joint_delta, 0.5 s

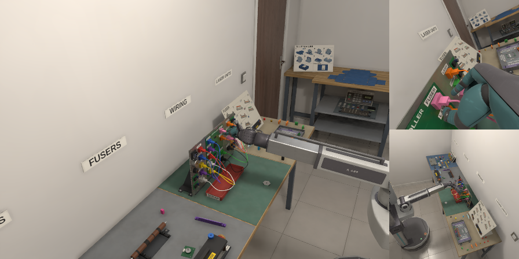R joints 3 98 211 -59 -56 142, 891 -181 1118, 89 -20 -41, -23 -97 -4, 11, tips 15 26 122, 15 68 123, 6 36 86, -9 32 78, -18 32 70. Torso joints 601. Base. Camera 460 1287 1964, 35 -81 -47, -93 -37 -6

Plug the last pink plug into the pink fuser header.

R500497488488513481500t500500500i500500500m500500499r500500500l500500501
